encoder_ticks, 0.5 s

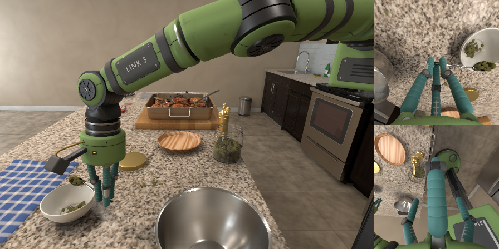R joints 108 15 -79 94 -71 104 -97, 413 1 404, 0 0 -100, 0 -100 0, 102. L joints 88 75 -121 53 103 -62 -70, 382 663 101, -2 12 -99, 73 68 6, 15. Torso joints 917. Camera 17 795 403, 65 -67 -36, -72 -69 1
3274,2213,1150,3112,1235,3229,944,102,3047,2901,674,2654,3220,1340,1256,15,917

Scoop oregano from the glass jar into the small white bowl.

3274,2213,1150,3112,1236,3230,944,102,2955,2670,581,2417,3107,1265,1248,0,917
